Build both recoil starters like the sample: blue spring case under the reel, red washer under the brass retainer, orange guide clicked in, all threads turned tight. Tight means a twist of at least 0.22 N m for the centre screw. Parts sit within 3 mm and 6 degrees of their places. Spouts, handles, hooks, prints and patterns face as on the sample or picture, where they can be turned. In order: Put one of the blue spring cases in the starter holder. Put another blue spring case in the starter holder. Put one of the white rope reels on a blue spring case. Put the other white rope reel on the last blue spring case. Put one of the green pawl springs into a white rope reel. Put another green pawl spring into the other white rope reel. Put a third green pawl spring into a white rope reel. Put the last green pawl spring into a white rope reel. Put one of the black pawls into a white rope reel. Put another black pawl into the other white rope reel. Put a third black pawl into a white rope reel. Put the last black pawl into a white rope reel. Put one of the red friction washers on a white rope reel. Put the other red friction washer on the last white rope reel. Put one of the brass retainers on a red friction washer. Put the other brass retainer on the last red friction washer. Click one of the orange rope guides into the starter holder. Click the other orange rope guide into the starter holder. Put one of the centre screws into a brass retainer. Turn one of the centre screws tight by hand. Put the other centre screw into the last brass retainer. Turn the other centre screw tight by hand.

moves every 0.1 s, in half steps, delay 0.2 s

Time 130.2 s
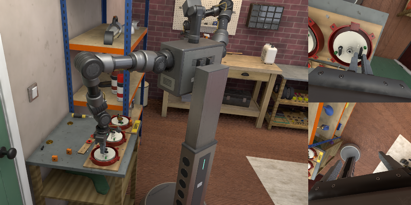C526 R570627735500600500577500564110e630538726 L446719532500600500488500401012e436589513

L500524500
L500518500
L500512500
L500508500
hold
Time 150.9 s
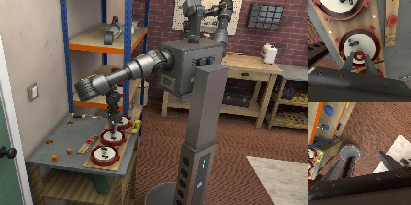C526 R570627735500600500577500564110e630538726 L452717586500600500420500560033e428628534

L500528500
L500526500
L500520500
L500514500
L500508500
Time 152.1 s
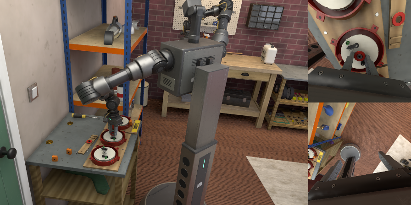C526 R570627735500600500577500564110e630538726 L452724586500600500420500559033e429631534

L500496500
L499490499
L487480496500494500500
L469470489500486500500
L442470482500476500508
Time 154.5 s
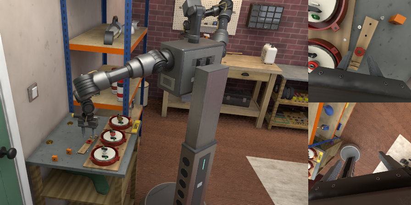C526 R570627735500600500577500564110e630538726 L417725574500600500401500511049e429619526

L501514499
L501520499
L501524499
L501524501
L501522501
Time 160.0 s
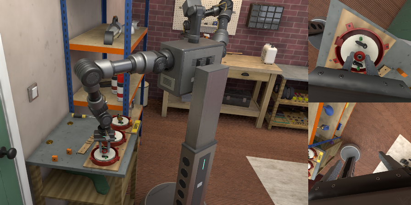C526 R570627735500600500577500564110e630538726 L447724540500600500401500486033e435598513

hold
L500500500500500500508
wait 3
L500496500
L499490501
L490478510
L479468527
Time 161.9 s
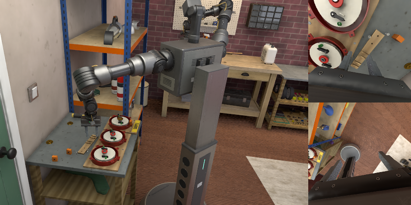C526 R570627735500600500577500564110e630538726 L421718570500600505401501490045e431610520

L420500595504504501500
L421500593504504501500
L420500595504504501500
L421502596503504503500
L420506598503504503500
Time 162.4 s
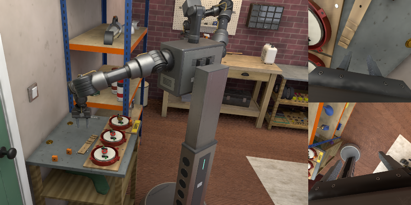C526 R570627735500600500577500564110e630538726 L402718593501600508400501493045e425624537

L421512596504504501500
L421520593504504501500
L425530586
L438532574503502503500
L456526550
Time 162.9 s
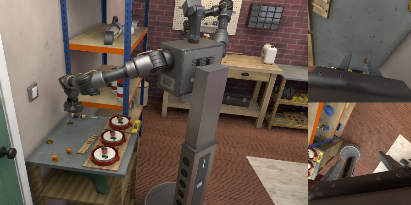C526 R570627735500600500577500564110e630538726 L383720616501599512400501497045e420632565

L470520533e512492599
L483524520500502500500e524498612
L476514521501502504500e531502610
L475506520e521502566
L480500514e504496516
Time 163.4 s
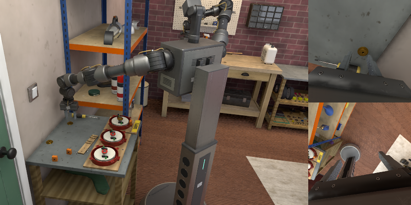C526 R570627735500600500577500564110e630538726 L374726628501599513400501498045e423632595

L497506503e497498494
L500506497500500500500e499500496
hold
hold
hold
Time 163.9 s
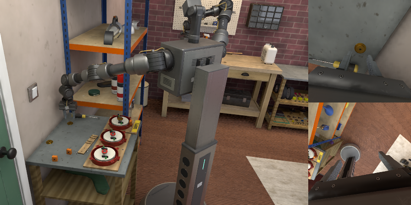C526 R570627735500600500577500564110e630538726 L371728631499599514400500498045e425632603

hold
hold
hold
hold
hold
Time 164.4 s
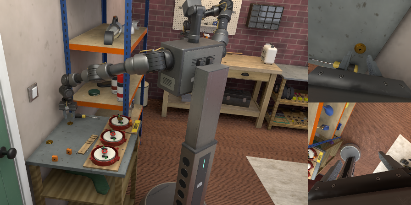C526 R570627735500600500577500564110e630538726 L370728631499599514400500498045e425632603

L501502499
L501506499
L500516497
L500522497
L500526500
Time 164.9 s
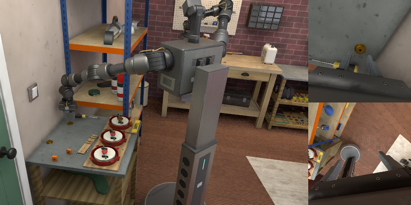C526 R570627735500600500577500564110e630538726 L371728631499599514400500498045e425632603

L500526500501500499500
L500522500
L499518499
L500514500
L500510500
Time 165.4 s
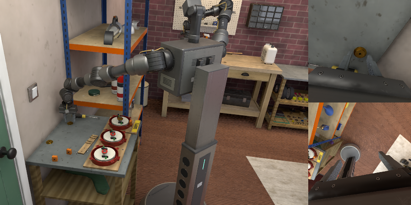C526 R570627735500600500577500564110e630538726 L371734631500599514400501499045e428637606

L500504500e494496494
L500502500e491492492
Le493492493
hold
hold
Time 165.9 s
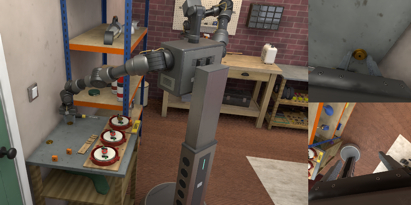C526 R570627735500600500577500564110e630538726 L371736631500599514400500498045e429638605

L499500499500500500478
hold
L500500500
hold
hold
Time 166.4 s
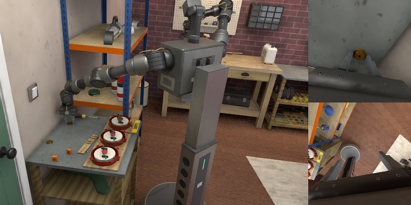C526 R570627735500600500577500564110e630538726 L370736631500599514400500499032e428638604

hold
L501496499500500500492
L504490496
L513474490
L525458486
L541442479500502500500
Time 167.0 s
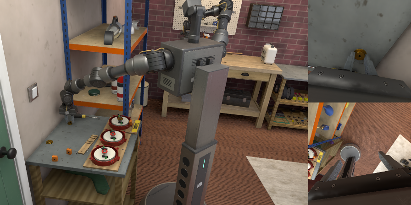C526 R570627735500600500577500564110e630538726 L371735630500599514400500499028e427637603

L559436469499504499500e460444364
L573430460500506500500e476456354
L588430455
L602436446501504499500
L612454442500504497500
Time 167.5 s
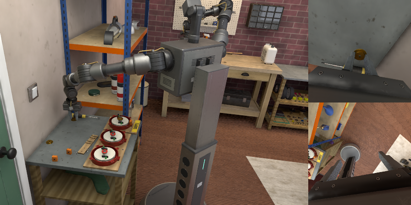C526 R570627735500600500577500564110e630538726 L381723625500599514400499500028e417623576

L616474438500506497500
L616492438500506497500
L616500438500504497500
L616502438500504497500
L614502439500504497500
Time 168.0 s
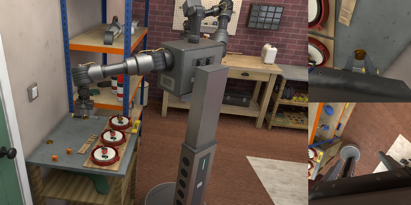C526 R570627735500600500577500564110e630538726 L406713612499599514400499505028e419616549

L612502439499506499500
L612502439
L606500442499504499500
L599502446500504497500
L581506459
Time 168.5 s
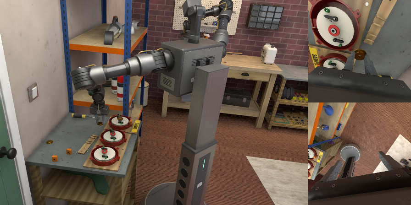C526 R570627735500600500577500564110e630538726 L433713597500599514400499509028e424614534

L565510466499504499500
L541512479500502500500
L523512486
L508508494
hold
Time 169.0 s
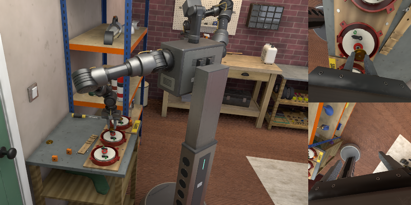C526 R570627735500600500577500564110e630538726 L451715587501599514401500511028e426614529

L500500500
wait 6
L500502500
L500506500
L501512499
L501518499
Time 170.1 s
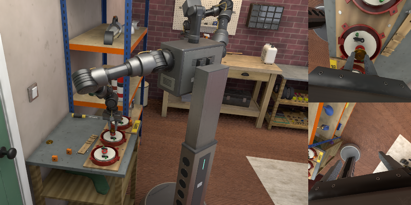C526 R570627735500600500577500564110e630538726 L452716586501599514401500511028e427615528

L501522499
L500520500e496504510
L500516500
L499510501
L500506500
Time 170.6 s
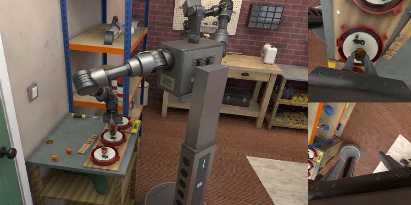C526 R570627735500600500577500564110e630538726 L452720586501599514401500511028e427616529

hold
hold
L501500499500500500510
hold
hold
L500500500
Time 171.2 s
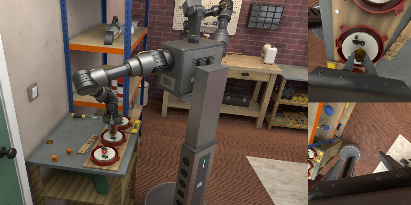C526 R570627735500600500577500564110e630538726 L452721586501599514401500511034e426617530

hold
L500494500
L499486501500498500500
L492478500500490500500
L484476499500480497506
L472482494499462496500
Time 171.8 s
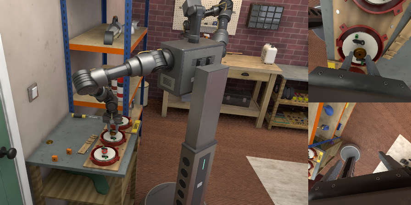C526 R570627735500600500577500564110e630538726 L452720586501599514401500510038e426616530

L458492494499446496500
L443498492500430494500
L438500492500422494500
L436500490501418493500
L436500490503418494500
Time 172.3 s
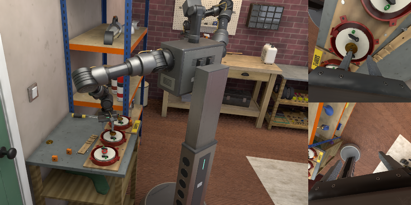C526 R570627735500600500577500564110e630538726 L443717585499599514404503471044e427612527

L435500489503416494500
L435500492503416494500
L434500490503416494500
L435500492504416493500
L436500490504416493500
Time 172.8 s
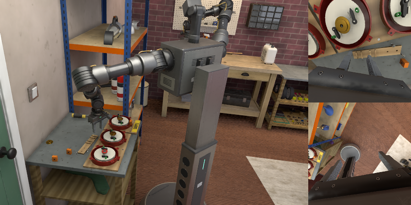C526 R570627735500600500577500564110e630538726 L427717583495599514445509417044e428610524

L434498490506416494500
L434498490506416494500
L435500492507416493500
L435500492508416494500
L436500490508416494500
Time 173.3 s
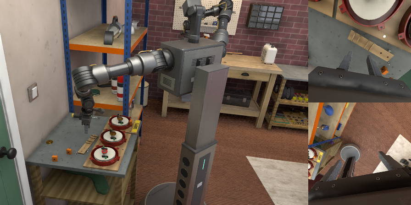C526 R570627735500600500577500564110e630538726 L411717580492599513512514402044e428609524

L435498492508416494500
L434500490508416494500
L435500492510418493500
L436500490511418494500e492502514
L436500490511416494500
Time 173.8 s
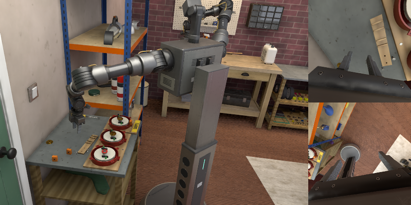C526 R570627735500600500577500564110e630538726 L396717578488598513572518433044e427610526

L434498490511418494500
L436500490511418494500
L436500490514418494500
L436500490514418494500
L434502490514418494500
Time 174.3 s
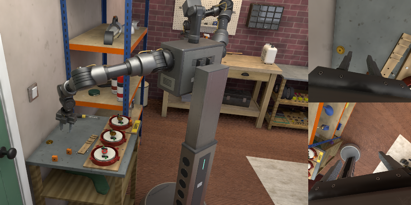C526 R570627735500600500577500564110e630538726 L380717576484598513599517496044e425612530

L436510493514418494500
L436518490514418494500
L441528492516424496500
L445532493514432497500
L456536493511444497500
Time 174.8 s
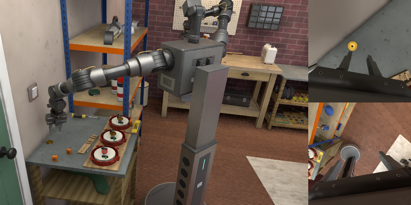C526 R570627735500600500577500564110e630538726 L365719574480597513579508560044e423617537

L466532494510456499500
L477524494507470499500
L486514497504482499500
L493506499
hold
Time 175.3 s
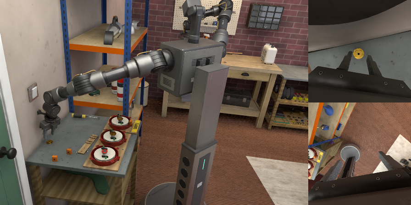C526 R570627735500600500577500564110e630538726 L356727572478597513550500586044e422626546

L500500500
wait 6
L500502500
L500508500
L501516501
L501522501
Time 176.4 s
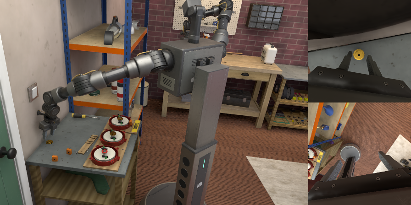C526 R570627735500600500577500564110e630538726 L355727572478597513549500587044e422627548

L500526500
L500526500
L500524500
L500518500
L500512500
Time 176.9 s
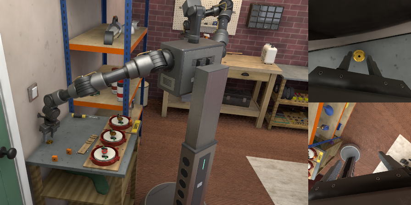C526 R570627735500600500577500564110e630538726 L356733573478597513549500587044e422631552

L501508501
L500506500
hold
hold
hold
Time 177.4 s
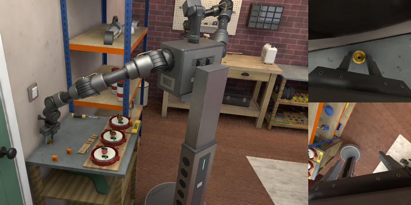C526 R570627735500600500577500564110e630538726 L356736573478597513549500587044e423634555

L500500500500500500479
hold
hold
hold
hold
L500498500500500500491
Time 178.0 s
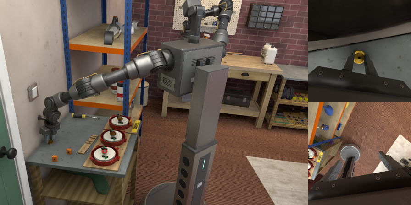C526 R570627735500600500577500564110e630538726 L355736573478597513549500587028e423634555

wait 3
L503494500
L504488499
L518468493500498500500e500460446
L534450486500496500500
L564430476500494500500
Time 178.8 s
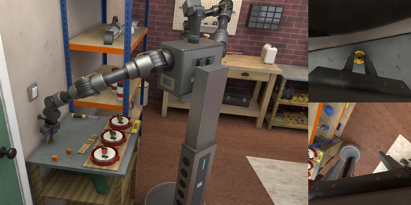C526 R570627735500600500577500564110e630538726 L356734573478597513549500587028e423633553

L589422467500494500500
L610420460500492500500
L617430459501492499500
L620450459501490499500
L620470459501490499500
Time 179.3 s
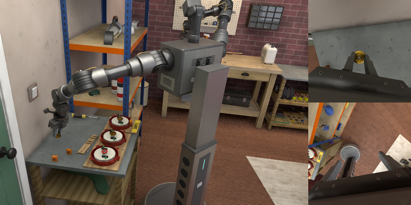C526 R570627735500600500577500564110e629538726 L374718566476597511544501590028e427615529

L620490459501490499500
L622498457501490499500
L622500457501490499500
L622500457500490500500
L619500457500490500500e523470477
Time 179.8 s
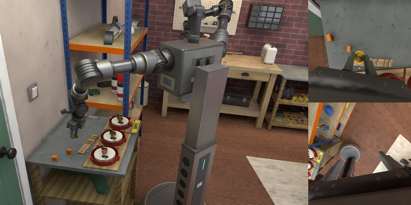C526 R570627735500600500577500564110e630538726 L402713556475596509536500593028e435598514

L617500459500490500500
L614500459501490499500
L610500460501492499500
L598504464501492499500
L579506472500494500500
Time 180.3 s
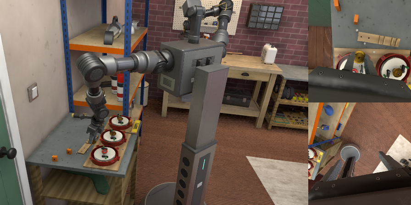C526 R570627735500600500577500564110e630538726 L430713546475596507528500596028e440590509

L554510480500496500500
L534514489
L517512494500498500500
hold
hold
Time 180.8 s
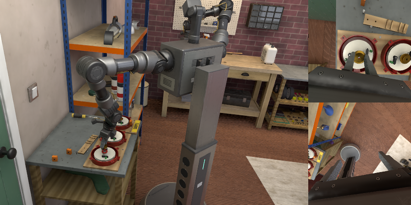C526 R570627735500600500577500564110e630538726 L445715541475597507525500597028e440592508

hold
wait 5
L500502500
L501506501
L503514500
L503520500
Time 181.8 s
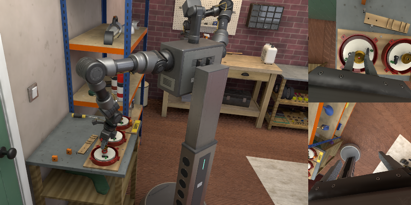C526 R570627735500600500577500564110e630538726 L446716541475596507524500597028e439593509

L501524499
L500522500
L500518500
L500512500
L500508500
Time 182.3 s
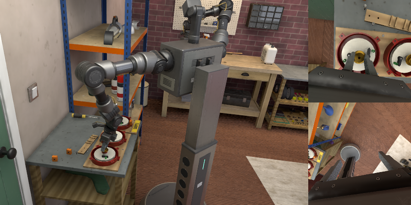C526 R570627735500600500577500564110e630538726 L446720541475596507524500597028e438598510

hold
hold
hold
L500500500500500500510
hold
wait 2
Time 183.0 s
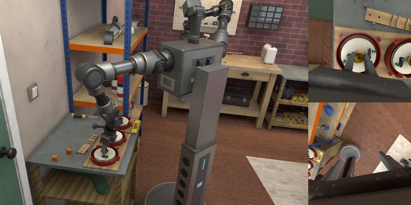C526 R570627735500600500577500564110e630538726 L446722541475596507524500597028e437600511

L500496500
L500490500
L490480501499500499500
L473470504499500496500
L448472507499500493493
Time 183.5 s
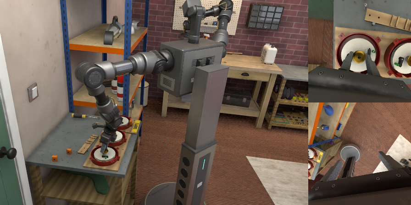C526 R570627735500600500577500564110e630538726 L446721541475597506524500597038e438599510

L419484510497500489500
L394494513496498484500
L378498514496498482500
L374500513496498482500
L376504514494498483500
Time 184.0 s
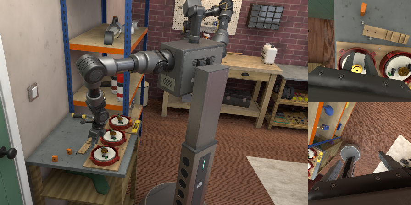C526 R570627735500600500577500564110e630538726 L429717543483598505524500597031e439592509

L387510514494498483500
L398518514496498484500
L418524511496500487500
L439524507497500492500
L462520504
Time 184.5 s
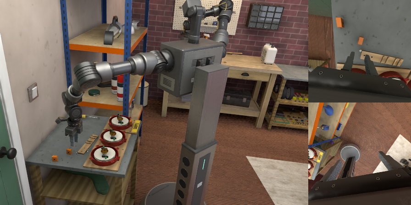C526 R570627735500600500577500564110e630538726 L401719546497600502522499598031e434601515

L479512501499500499500
hold
hold
hold
hold
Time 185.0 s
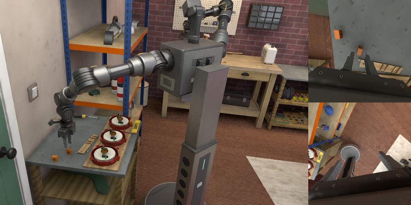C526 R570627735500600500577500564110e630538726 L394722547500600500522500597031e430610521

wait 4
L500502500
L500508500500502500500
L500518500
L500526500
L500528500
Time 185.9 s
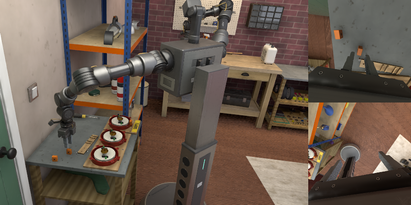C526 R570627735500600500577500564110e630538726 L394723547500600500523500597031e430610521

L501526501
L500524500
L500520500e494512511
L501514501e494506511
L499508501
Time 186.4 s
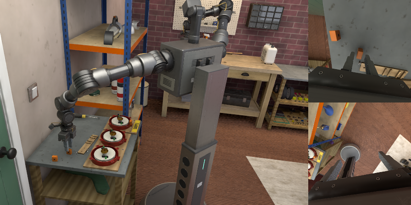C526 R570627735500600500577500564110e630538726 L394729547500600500523500597031e429614523

L500506500
hold
hold
L500500500500500500475
hold
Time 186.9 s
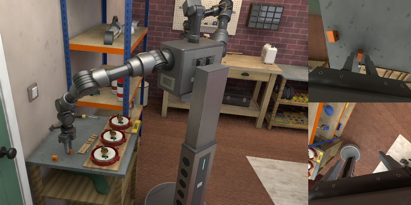C526 R570627735500600500577500564110e629538726 L394732547500600500523500597031e429615525

hold
hold
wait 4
L501494499500502500500
L506486500500504500500
L518468499500510500500
